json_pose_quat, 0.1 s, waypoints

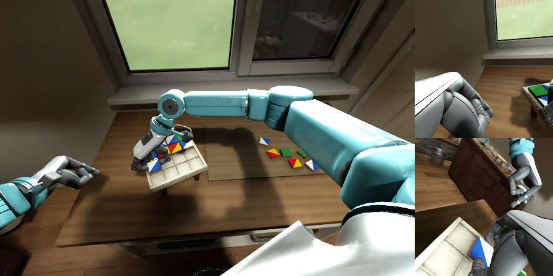R 483 -23 889, -5 -1 -100, 3 100 -1, 21, tips 17 22 107, 17 70 108, 6 45 63. L 503 127 938, 13 -54 -83, -98 -18 -4, 0, tips 21 -44 80, 18 -47 124, 6 -43 74. Base. Head -28 47. Camera 148 -37 1337, 60 -32 -73, -47 -88 0
{"right": {"position": [0.483, -0.023, 0.889], "rotation": [0.027, -0.016, -0.999, 0.005], "gripper": 0.021, "thumb": [0.017, 0.022, 0.107], "index": [0.017, 0.070, 0.108], "middle": [0.006, 0.045, 0.063]}, "left": {"position": [0.503, 0.127, 0.938], "rotation": [0.170, 0.730, -0.619, 0.235], "gripper": 0.000, "thumb": [0.021, -0.044, 0.080], "index": [0.018, -0.047, 0.124], "middle": [0.006, -0.043, 0.074]}, "base": [0.000, 0.000, 0.000], "head": [-0.487, 0.822]}

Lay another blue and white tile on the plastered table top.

{"right": {"position": [0.483, -0.023, 0.890], "gripper": 0.025, "thumb": [0.017, 0.019, 0.107], "index": [0.017, 0.073, 0.108], "middle": [0.006, 0.045, 0.062]}, "left": {"position": [0.503, 0.128, 0.938], "rotation": [0.171, 0.729, -0.619, 0.236], "thumb": [0.022, -0.045, 0.081], "index": [0.018, -0.047, 0.125]}, "head": [-0.490, 0.822]}
